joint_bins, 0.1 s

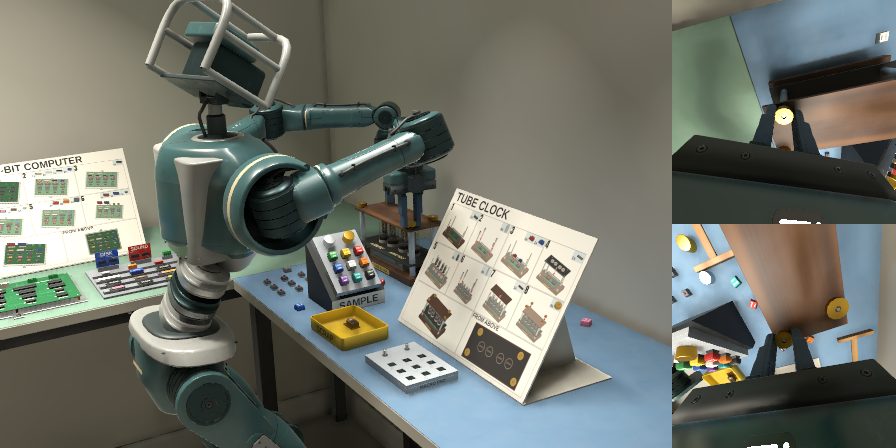R joints 107 8 -105 80 -71 81 166, 476 15 954, 0 0 -100, 99 -14 0, 22. L joints 100 37 -98 78 98 -91 -166, 548 223 954, 0 1 -100, -43 -90 -1, 24. Torso joints 340. Base. Camera -531 -1579 1512, 44 85 -28, 88 -47 -5

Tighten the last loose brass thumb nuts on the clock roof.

128 128 128 128 128 128 128 28 128 128 128 128 128 128 128 33 128 128 128 128
